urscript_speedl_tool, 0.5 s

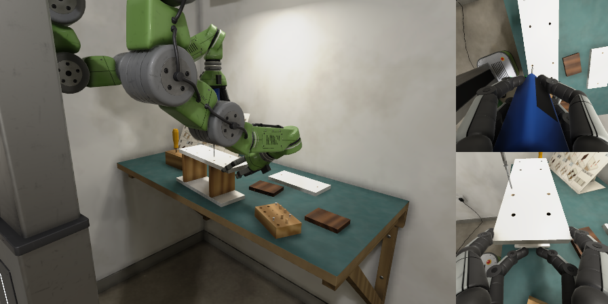R 49 359 997, -51 60 62, 77 0 63, 114, tips 19 -66 147, 18 64 147, -18 14 144, -18 -14 144. L -52 160 1055, 0 100 -2, 86 1 51, 17, tips 21 15 144, 18 -18 145, -18 -17 145, -18 17 145. Base. Camera 503, 0 28 96, 100 0 0

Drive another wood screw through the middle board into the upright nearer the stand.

speedl(in_tool([0.000, 0.000, 0.000, 0.00, 0.00, 0.00]), a=5) # right
rq_move(49) # right
set_thumb([-0.002, -0.054, -0.005]) # right
set_index([0.002, 0.077, 0.008]) # right
set_middle([0.000, 0.077, 0.007]) # right
set_ring([0.000, -0.078, 0.007]) # right
speedl(in_tool([-0.001, -0.001, 0.026, 0.00, 0.00, 0.00]), a=5) # left
rq_move(250) # left
set_thumb([0.000, 0.000, 0.000]) # left
set_index([0.000, 0.000, 0.000]) # left
set_middle([0.000, 0.000, -0.002]) # left
set_ring([0.000, 0.000, 0.000]) # left
set_base([0.000, 0.000, 0.000])
